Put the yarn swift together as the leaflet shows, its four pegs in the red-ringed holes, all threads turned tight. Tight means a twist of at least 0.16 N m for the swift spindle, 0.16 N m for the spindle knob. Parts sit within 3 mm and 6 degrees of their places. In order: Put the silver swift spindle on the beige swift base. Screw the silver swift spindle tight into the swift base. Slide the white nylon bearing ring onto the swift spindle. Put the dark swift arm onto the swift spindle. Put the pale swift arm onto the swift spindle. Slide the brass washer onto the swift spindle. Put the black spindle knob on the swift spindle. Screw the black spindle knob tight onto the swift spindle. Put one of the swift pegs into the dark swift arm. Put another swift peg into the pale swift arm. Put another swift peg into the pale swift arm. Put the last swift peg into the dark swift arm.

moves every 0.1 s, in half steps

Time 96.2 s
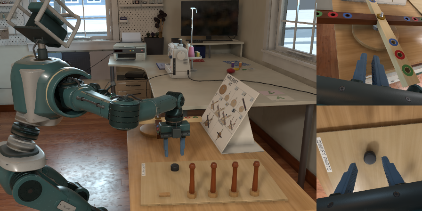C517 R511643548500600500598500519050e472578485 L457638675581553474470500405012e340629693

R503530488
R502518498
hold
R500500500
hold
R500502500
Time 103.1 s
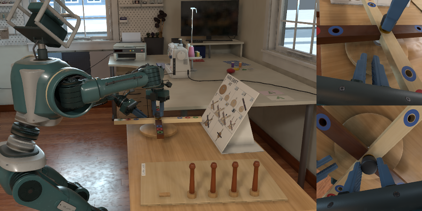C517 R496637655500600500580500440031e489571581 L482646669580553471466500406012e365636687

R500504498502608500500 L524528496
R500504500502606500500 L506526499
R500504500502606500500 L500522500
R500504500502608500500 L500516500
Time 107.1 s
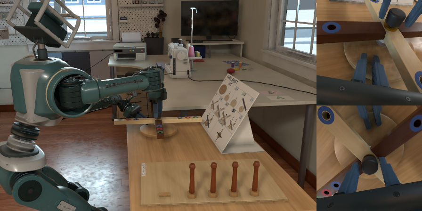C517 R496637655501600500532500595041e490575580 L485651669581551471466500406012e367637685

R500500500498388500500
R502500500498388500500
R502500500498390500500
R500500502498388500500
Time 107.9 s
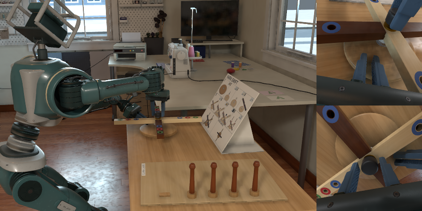C517 R496637654500600500405500530041e490576580 L485651669581551471466500406012e367637685

R500500502500474500500
R500502500500496500500
R502502500500500500460
hold
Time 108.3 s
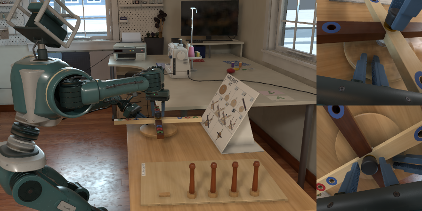C517 R496637655500600500403500525035e490576580 L485651669581551471466500406012e367637685

hold
R500500500
hold
hold
R500500500500548500500
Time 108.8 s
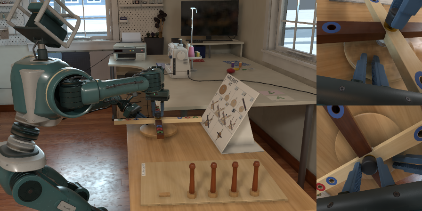C517 R496637655500600500404500529031e490576580 L485651669581551471466500406012e367637685

R500500500500594500500
R500500500502610500500e500490500
R502500500502610500500
R502500500502612500500
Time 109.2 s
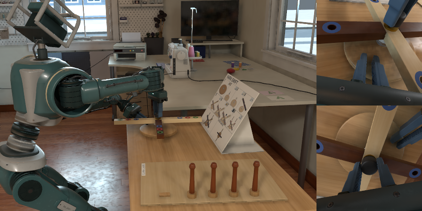C517 R496637655500600500455500589031e489575580 L485651669581551471466500406012e367637685

R502500500502612500500
R502500500502612498500
R502500500502612500500
R502500500502612500500
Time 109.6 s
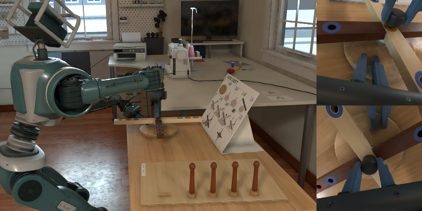C517 R496637655500600499535501594031e489574581 L485651669581551471466500406012e367637685

R502500498502612500500
R502500498502612498500
R502500498502614498500
R502500498502612498500
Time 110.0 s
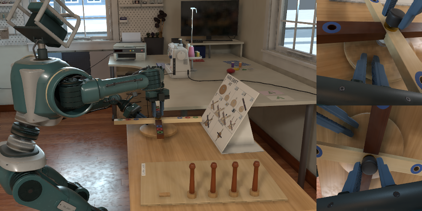C517 R496637655500600500593500537031e489574581 L485651669581551471466500406012e367637685

R502500498502610498500e500486498
R502500498502610498500
R500500498502612498500
R500500498500612498500
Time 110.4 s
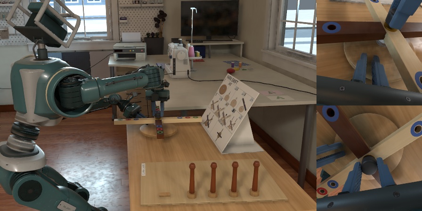C517 R496637655500600500594500467031e489572581 L485651669581551471466500406012e367637685

R500500498500612500500
R500500498500612500500
R500500498500612500500
R500500498502612500500
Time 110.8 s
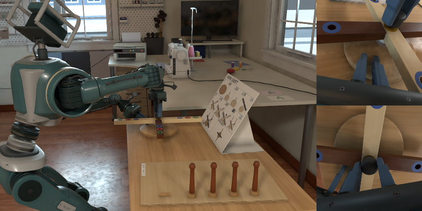C517 R496637655500600500530500405031e489571581 L485651669581551471466500406012e367637685

R500500498502612498500
R500500498502612500500
R500500498502612500500
R500500500502614500500e498490500
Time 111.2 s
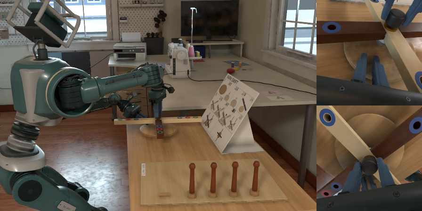C517 R496637655501600500450500414031e489570581 L485651669581551471466500406012e367637685

R500500500502612500500
R500500500502612500500
R500500500502604500500
R500500500502566500500
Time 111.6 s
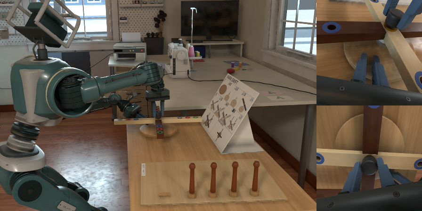C517 R496637655500600499404500473031e488569582 L485651669581551471466500406012e367637685

hold
R500500500502504498500
hold
R500500500500500500500
hold
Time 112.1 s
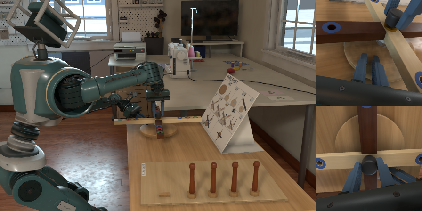C517 R496637655500600500403500477031e488568581 L485651669581551471466500406012e367637685

hold
R500500500500500500510
hold
hold
hold
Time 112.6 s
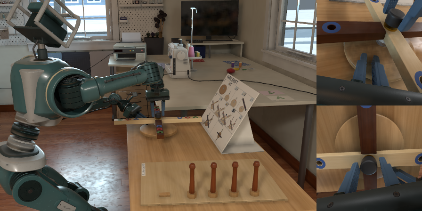C517 R496637655500600500403500477041e488568581 L485651669581551471466500406012e367637685

R502502500500492500500
R502502500498454500500
R500502500498412500500
R500500502498392500500
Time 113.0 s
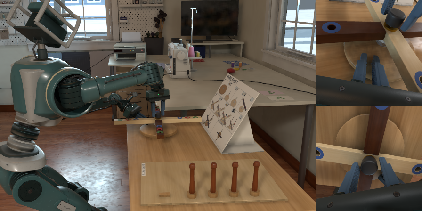C517 R496637654500600500410500456041e489569581 L485651669581551471466500406012e367637685

R500502500498388500500
R500502500498388500500
R502500500498390500500
R502500502498388502500
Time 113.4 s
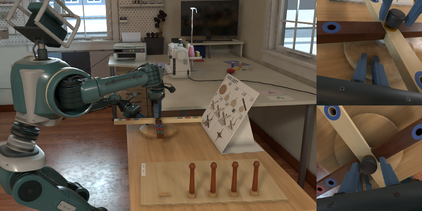C517 R496637654500600499471500404041e489571581 L485651669581551471466500406012e367637685

R500502502498388502500
R500502500500388500500
R500502500500388500500
R502500500498388500500e500498498
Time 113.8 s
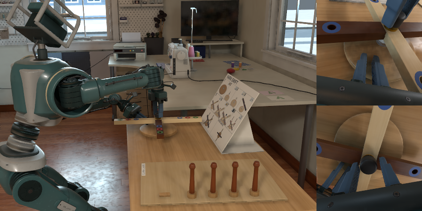C517 R496637654500600500551500414041e489572580 L485651669581551471466500406012e367637685

R500500502498388500500
R500500502498388500500
R500502500498388500500
R502502500498388500500
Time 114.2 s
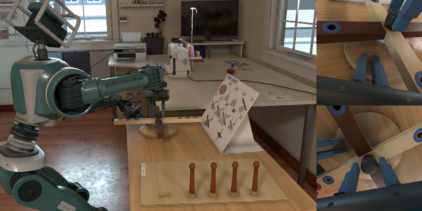C517 R496637655501600500599499490041e489573581 L485651669581551471466500406012e367637685

R502502500498388500500
R500502500498388502500
R500500500498388502500
R500500500498388500500
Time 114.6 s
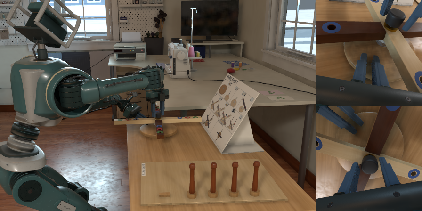C517 R496637654500600500575500566041e489574580 L485651669581551471466500406012e367637685

R500502502498388500500
R500502502498390500500
R500500500498388500500
R502500500498388500500
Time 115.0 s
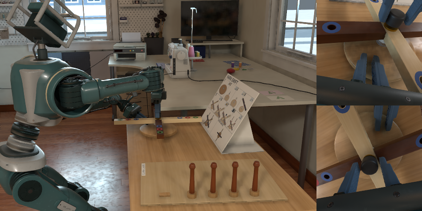C517 R496637655501600500502500600041e490575580 L485651669581551471466500406012e367637685

R502502500498388502500
R500502500498390502500
R500502500498388500500
R500500502498388500500
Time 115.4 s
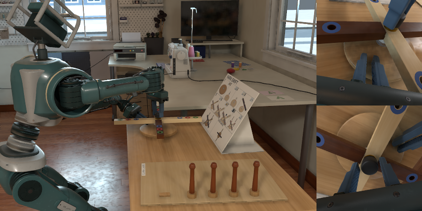C517 R496637654500600500428500569041e490576580 L485651669581551471466500406012e367637685

R500500502498396500500
R500500500498434500500
R500502500500476500500
R502502500500496500500
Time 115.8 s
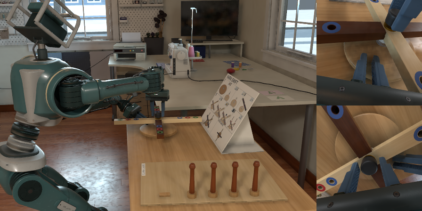C517 R496637655500600500403500526041e490576580 L485651669581551471466500406012e367637685

R502502500500500500460
hold
hold
hold
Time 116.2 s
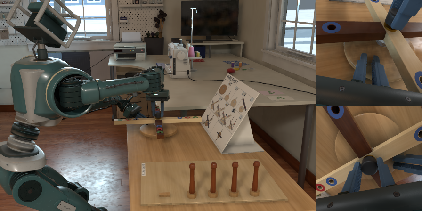C517 R496637654500600500403500525031e490576580 L485651669581551471466500406012e367637685

hold
hold
R500500500500546500500
R500500500502592500500e500492502
R500500500502610500500
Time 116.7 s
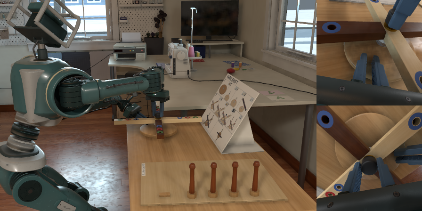C517 R496638654500600500417500555031e490576580 L485651669581551471466500406012e367637685

R502500500502612500500
R502500500502612500500
R502500500502612500500
R502500500502610500500
